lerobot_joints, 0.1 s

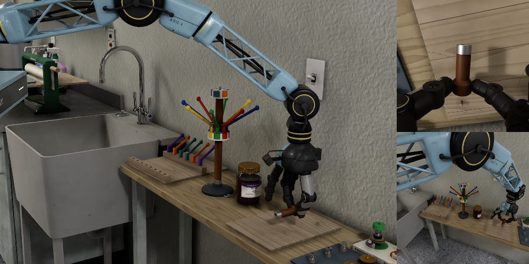R joints 12 72 6 55 -8 52 -111, 933 -142 74, 1 -1 -100, -28 96 -1, 23, tips 0 -25 175, 30 96 175, 0 21 178, -30 95 176. Torso joints 604. Camera 579 -1423 612, 7 96 -25, 100 -7 1
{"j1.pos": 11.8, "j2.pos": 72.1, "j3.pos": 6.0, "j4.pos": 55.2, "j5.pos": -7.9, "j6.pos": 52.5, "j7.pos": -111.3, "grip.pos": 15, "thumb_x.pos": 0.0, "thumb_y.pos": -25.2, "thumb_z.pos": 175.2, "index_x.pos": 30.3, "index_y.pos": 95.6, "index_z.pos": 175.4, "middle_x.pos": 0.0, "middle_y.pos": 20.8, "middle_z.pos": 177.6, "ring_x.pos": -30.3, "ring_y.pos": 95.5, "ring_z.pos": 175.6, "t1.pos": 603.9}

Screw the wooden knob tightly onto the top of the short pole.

{"j1.pos": 10.3, "j2.pos": 69.6, "j3.pos": 1.5, "j4.pos": 60.1, "j5.pos": -2.8, "j6.pos": 50.0, "j7.pos": -91.0, "grip.pos": 5, "thumb_x.pos": 0.0, "thumb_y.pos": -14.5, "thumb_z.pos": 171.4, "index_x.pos": 30.3, "index_y.pos": 94.5, "index_z.pos": 176.2, "middle_x.pos": 0.0, "middle_y.pos": 4.5, "middle_z.pos": 171.7, "ring_x.pos": -30.3, "ring_y.pos": 94.3, "ring_z.pos": 176.4, "t1.pos": 603.8}
